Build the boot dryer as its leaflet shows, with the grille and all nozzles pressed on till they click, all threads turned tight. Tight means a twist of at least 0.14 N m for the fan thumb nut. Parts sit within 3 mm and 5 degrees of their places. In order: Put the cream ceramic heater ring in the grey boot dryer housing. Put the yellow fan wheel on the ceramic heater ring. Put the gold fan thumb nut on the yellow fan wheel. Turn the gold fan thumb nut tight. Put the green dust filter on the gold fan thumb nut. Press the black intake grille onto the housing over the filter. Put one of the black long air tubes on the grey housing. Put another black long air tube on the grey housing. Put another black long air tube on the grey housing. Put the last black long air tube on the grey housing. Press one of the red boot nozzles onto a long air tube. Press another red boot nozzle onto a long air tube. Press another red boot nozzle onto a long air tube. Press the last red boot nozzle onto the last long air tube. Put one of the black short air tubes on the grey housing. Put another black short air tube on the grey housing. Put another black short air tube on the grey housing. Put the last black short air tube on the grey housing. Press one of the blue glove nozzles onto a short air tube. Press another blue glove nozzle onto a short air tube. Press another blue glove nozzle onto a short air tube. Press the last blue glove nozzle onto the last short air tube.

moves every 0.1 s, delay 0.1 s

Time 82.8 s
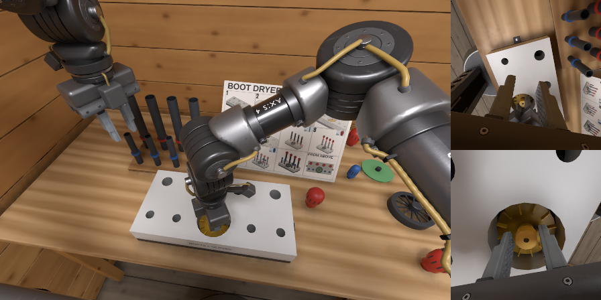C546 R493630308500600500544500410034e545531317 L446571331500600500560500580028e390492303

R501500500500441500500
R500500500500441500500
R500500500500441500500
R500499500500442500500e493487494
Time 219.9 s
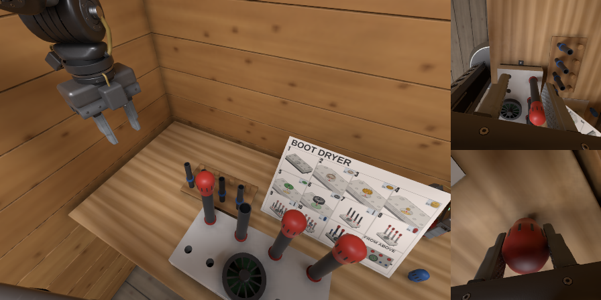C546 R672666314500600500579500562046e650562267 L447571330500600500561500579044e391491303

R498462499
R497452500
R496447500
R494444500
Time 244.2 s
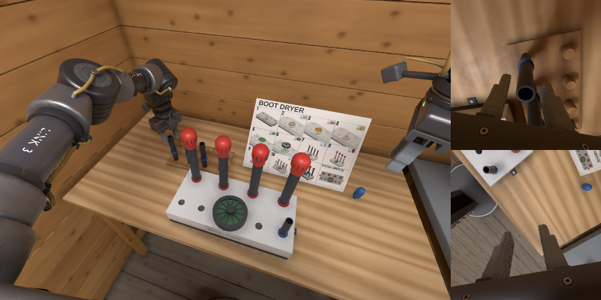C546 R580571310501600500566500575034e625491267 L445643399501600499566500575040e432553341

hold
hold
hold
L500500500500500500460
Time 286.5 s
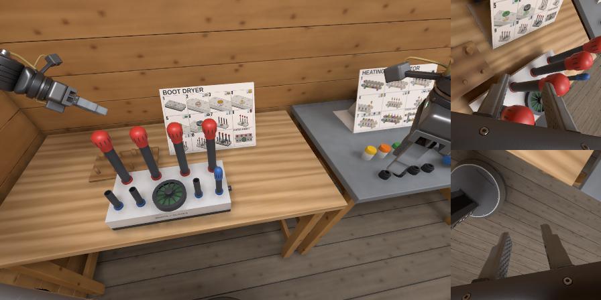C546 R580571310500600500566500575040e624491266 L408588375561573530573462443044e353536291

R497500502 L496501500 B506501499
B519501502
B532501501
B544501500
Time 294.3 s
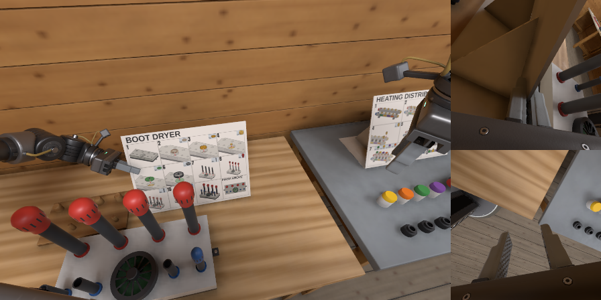C546 R580571310500600500566500575040e625491266 L427636355590543491516450415002e360564303

L500500492
L500500496
L500500498499500500500
hold
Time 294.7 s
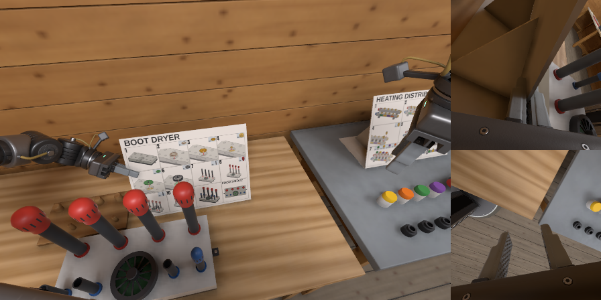C546 R580571310500600500566500575040e625491266 L427636352590543491516450415002e359563300

hold
L500500500499500500527
hold
hold
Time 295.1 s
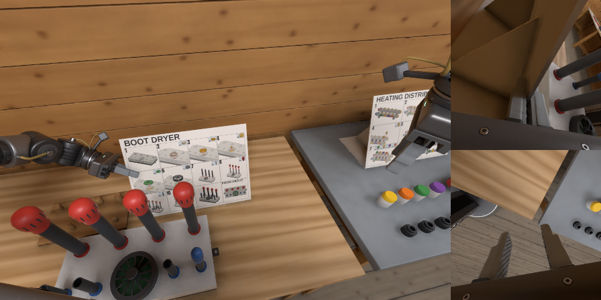C546 R580571310500600500566500575040e625491266 L427636352590543491516449415009e358563300

hold
hold
hold
L500499500500500500510
L494497500
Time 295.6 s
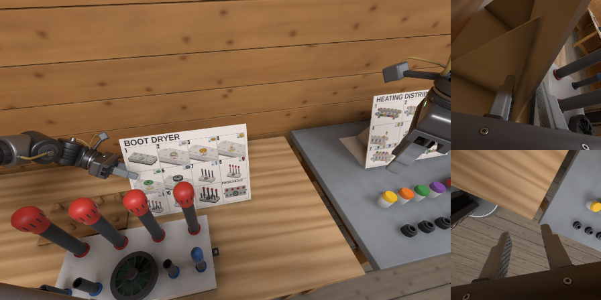C546 R580571310500600500566500575040e625491266 L427636352590543491516449416029e359563300

L487494501500500500508
L478489502
L471486502
L467484503
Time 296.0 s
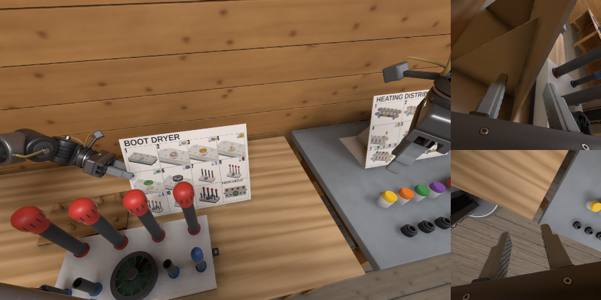C546 R580571310500600500566500575040e625491266 L422633352590543491516449416047e358561299

L469486504
L477493509501500503500
L485502516501500507500
L488509526502499512500
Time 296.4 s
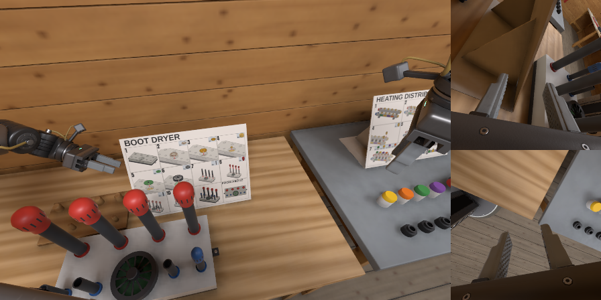C546 R580571310500600500566500575040e625491266 L410628354589544492517450415047e357557299

L486512535503499516500
L484514541503498519500
L486516544503498520500
L492518544503498521500
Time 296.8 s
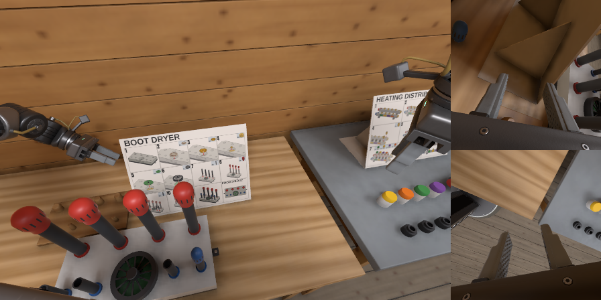C546 R580571310500600500566500575040e625491266 L404633367579561495528457414047e365554309

L500519544504498521500e537503534
L511519541504498521500
L521519536503498521500
L530517529503497521500e533501521
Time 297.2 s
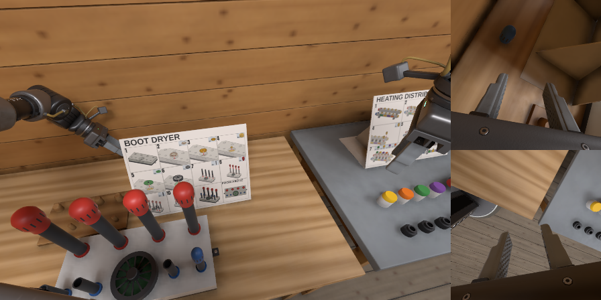C546 R580571310500600500566500575040e625491266 L403639383562579500539469413047e380554322

L534516523503497521500e531499519
L537515517503498521500
L535514514504498520500
L530515510503498517500
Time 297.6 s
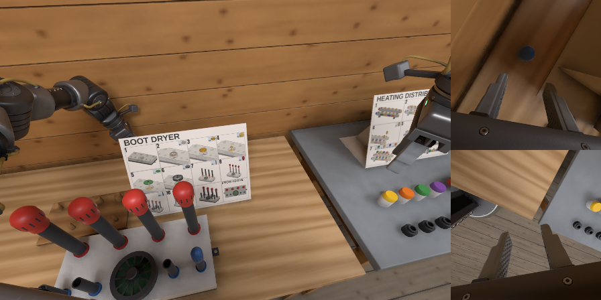C546 R580570310500600500566500575040e624491266 L416646394534594505549487414047e393553331

L521517507502499513500
L510515504501499508500e518513507
L504512501
L500508499
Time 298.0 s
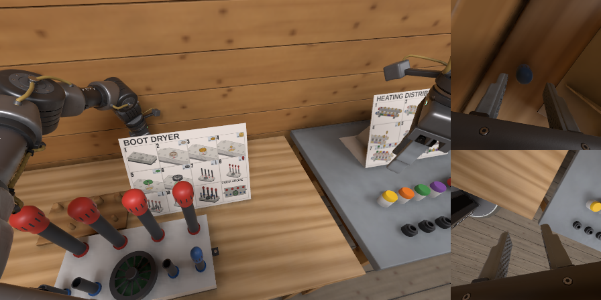C546 R580570310500600500566500575040e624491266 L425652398515598509552500414047e404555335

hold
hold
L500499500
hold
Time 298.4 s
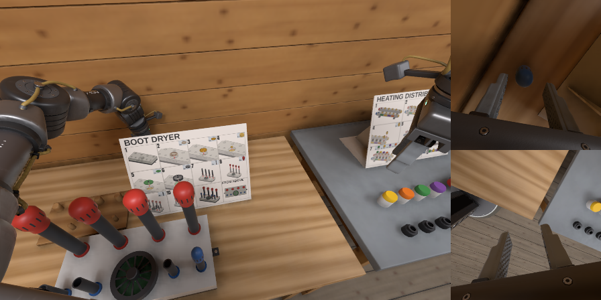C546 R580570310500600500566500575040e625491266 L426654397515599509552500415047e405557336

L500501501
L502504503500500499500
L503512503
L502523502
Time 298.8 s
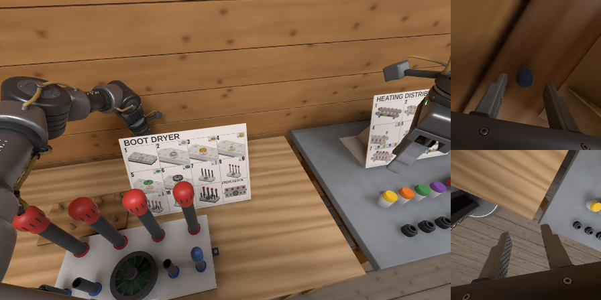C546 R580570310500600500566500575040e625491266 L426655398515598509552500415047e405558336

L501531500
L500532500
L500525500
L500515500
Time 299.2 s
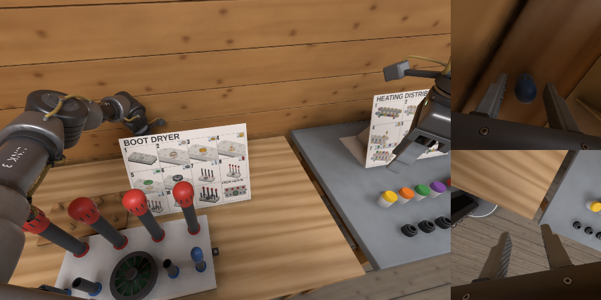C546 R580570310500600500566500575040e624491266 L426666398515598509552499415047e410567336

L500506500
hold
hold
L500500500500500500460
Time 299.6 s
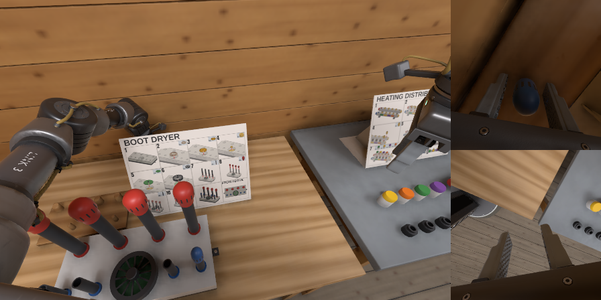C546 R580570310500600500566500575040e624491266 L427670398515598509552500415047e412570336

L499500500500500500460
L500500500500501500460
L500499500500500500463
hold
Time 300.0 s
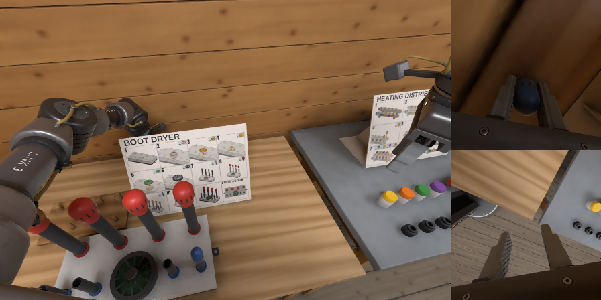C546 R580570310500600500566500575040e625491266 L427670398515598509552499414027e412570336

hold
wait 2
L500493499
L500483499
L500472500
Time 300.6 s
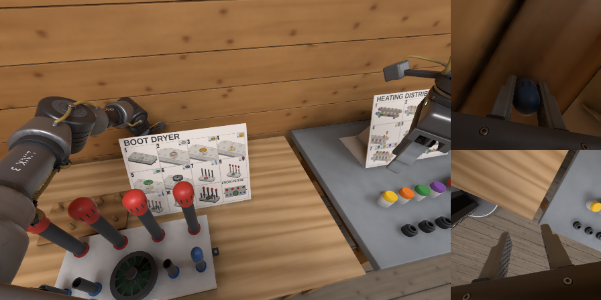C546 R580570310500600500566500575040e624491266 L427668398515598509552500415026e411569336

L500464499500501500500
L502455498
L503448496500502500500
L505445494500507500500
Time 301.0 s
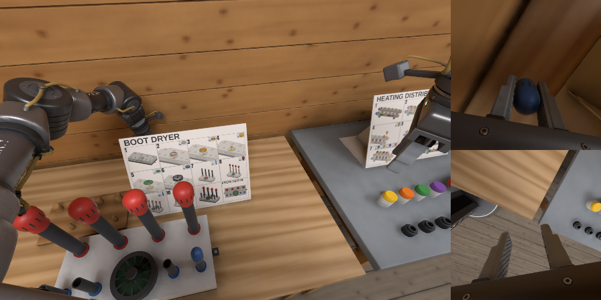C546 R580570310500600500566500575040e625491266 L427652398515598509551500414026e406558336

L505446492500512500500
L508447490499515500500
L510446488499515500500
L514448485499515500500
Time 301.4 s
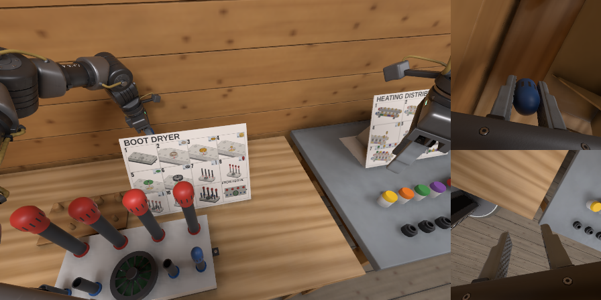C546 R580570310500600500566500575040e625491266 L430631395517598507537501407026e400543333

L517450482500516500500
L521453478500516500500
L524455474500515500500
L525458473499511500500
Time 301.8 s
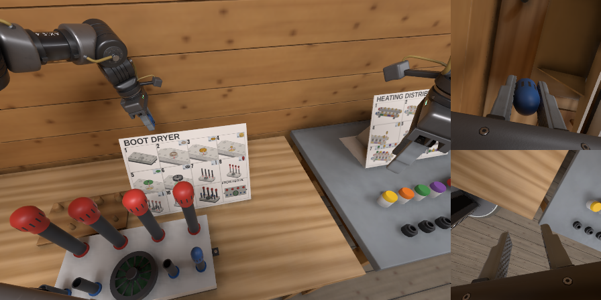C546 R580570310500600500566500575040e624491266 L437611387518598504516501401026e398528330

L525461474499507500500
L524466476
L520471479
L515477484
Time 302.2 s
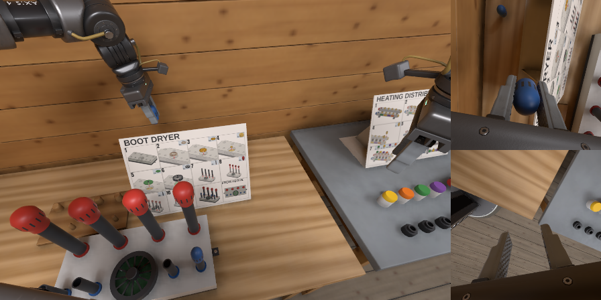C546 R580570310500600500566500575040e624491266 L446596377518598503508501400026e398518326

L511483489
L506491494
hold
hold
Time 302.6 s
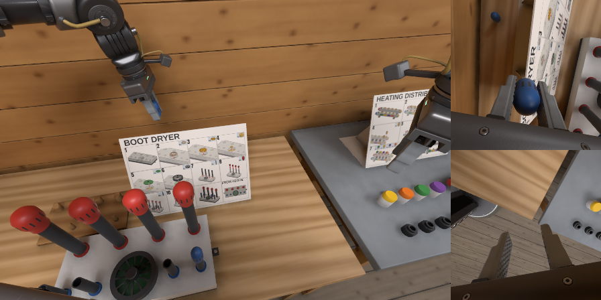C546 R580570310500600500566500575040e624491266 L450590373518598502508501400026e398514324

L500500500
hold
B500500502
B500500510
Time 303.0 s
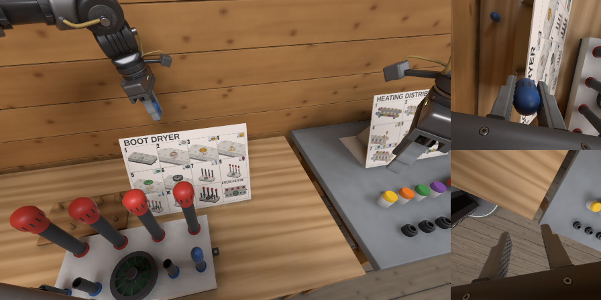C546 R580570310500600500566500575040e624491266 L450590373518598502508501400026e398514324

B500500521
B500500532
R497499501 L497501500500500500500 B500500542
B500500552
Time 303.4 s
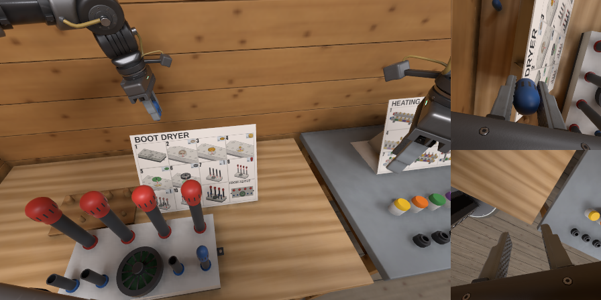C546 R580571310500600500566500575040e625491264 L450590373518598502508501400026e399514325

L498500499 B500500560
R499500500 B500500568
L499499499 B500500574
B500500578
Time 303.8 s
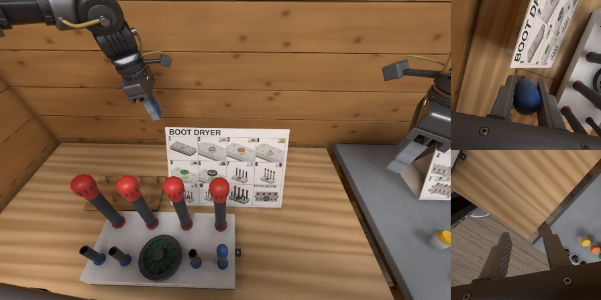C546 R580570310500600500566500575040e624491266 L450590373518598502508501400026e398514324

B500500581
B500500582
L499500499 B500500581
B500500581
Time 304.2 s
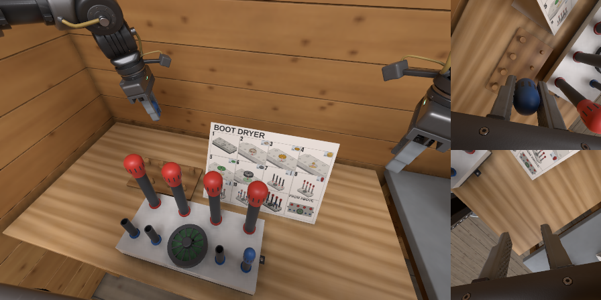C546 R580570310500600500566500575040e626491262 L450590373518598502508501400026e401514326

B500500577
B500500573
L501499500 B500500567
B500500558
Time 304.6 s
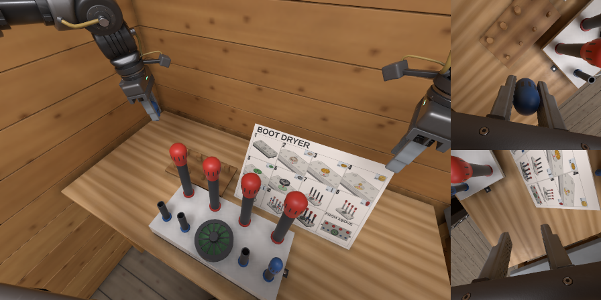C546 R580570310500600500566500575040e625491263 L449590373518598502508501400026e400514326

B500500551
B500500541
R502500499 L502500500 B500500531
L502500500 B500500520
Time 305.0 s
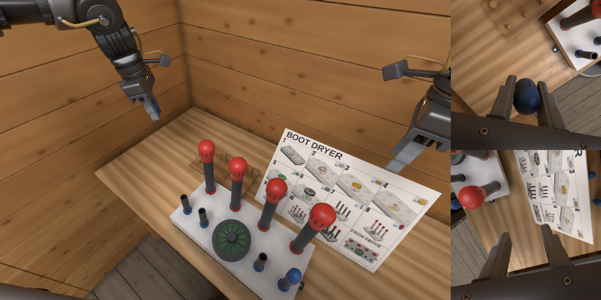C546 R580570310500600500566500575040e625491265 L450590373518598502508501400026e399514325

B500500509
R502500499 L502499500
hold
hold
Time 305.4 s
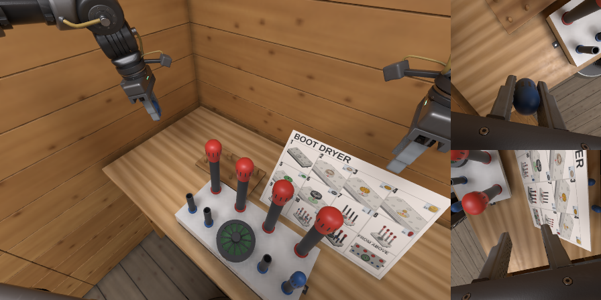C546 R580570310500600500566500575040e624491266 L450590373518598502508501400026e398514324

L500500500
hold
R499500500
hold
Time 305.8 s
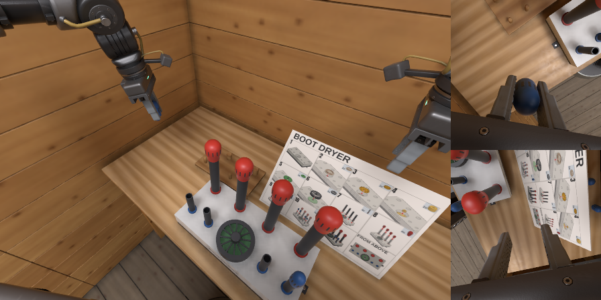C546 R580570310500600500566500575040e625491266 L450590373518598502508501400026e398514324

hold
L503503494500501500500
L507508487500503500500
L511514479500505500500
L514518474500507500500
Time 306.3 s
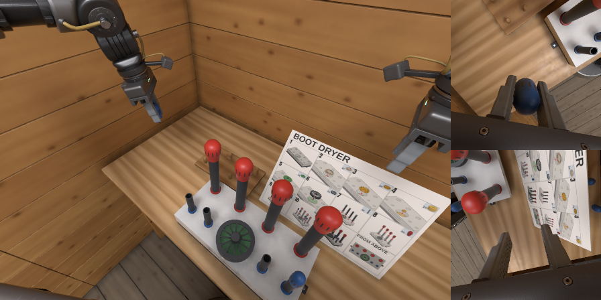C546 R580570310500600500566500575040e624491266 L451591371518598502506501400026e397514324

L518523467500508500500
L521525462500509500500
L523528459500510500500
L523528458499510500500
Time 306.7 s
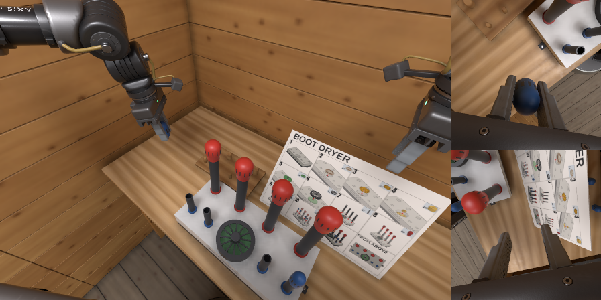C546 R580570310500600500566500575040e625491266 L458600358517599501495501400026e395518325

L523529458499510500500
L522528459500510500500e513511510
L521527463500510499500e515510510
L518526467500509500500e516511511
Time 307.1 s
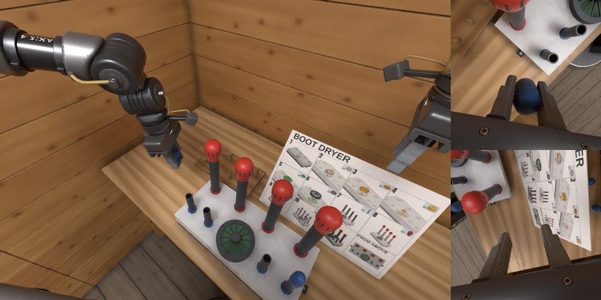C546 R580570310500600500566500575040e624491266 L467612341517599498481501402026e399523328

L513523475500507500500
L509520481500505500500
L505516491
L502512497
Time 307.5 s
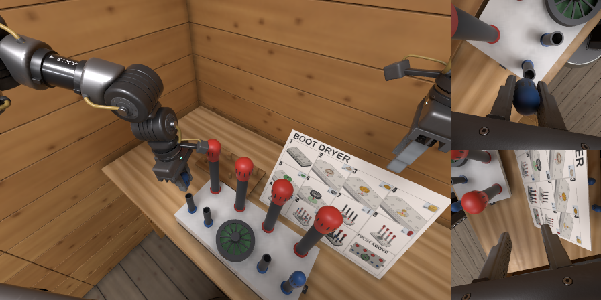C546 R580570310500600500566500575040e624491266 L473621330516599497471501404026e405528332

L500507500
hold
hold
hold
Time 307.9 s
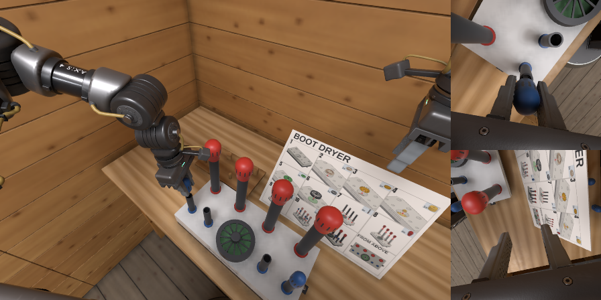C546 R580570310500600500566500575040e624491266 L473625330517599496471501404026e406531333

L500506498499501500500
L500513497
L500514498
L500511500
L500510500
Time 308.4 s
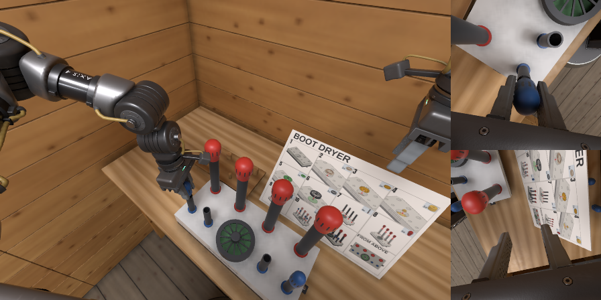C546 R580570310500600500566500575040e624491266 L473628329517599495470500405026e407534334

L500510499
L500510500
L500511500
L500510500
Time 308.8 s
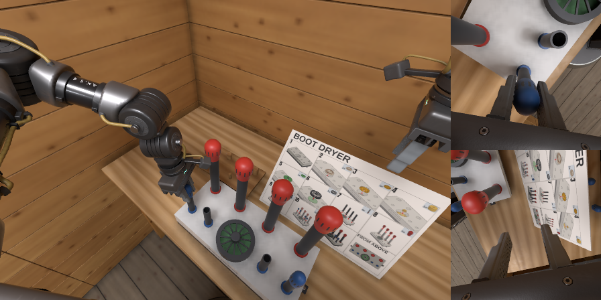C546 R580570310500600500566500575040e624491266 L474632329517599495470500405026e407537335

L500510500
hold
L500510500
hold
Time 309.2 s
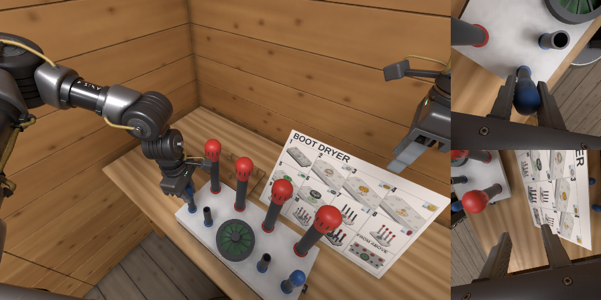C546 R580570310500600500566500575040e624491267 L474634330516599496470501405026e407539336

hold
L500502500
L500495499
L500494499500500500500
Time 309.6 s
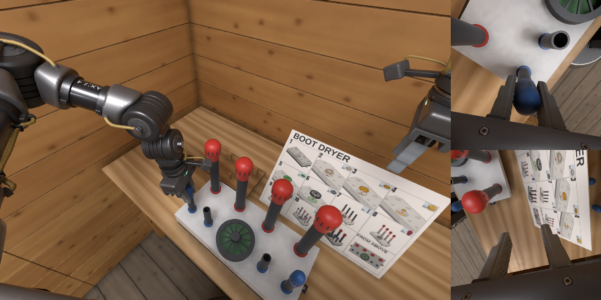C546 R580570310500600500566500575040e624491267 L474633329516599495470501405026e408538336

hold
L500498499
hold
hold
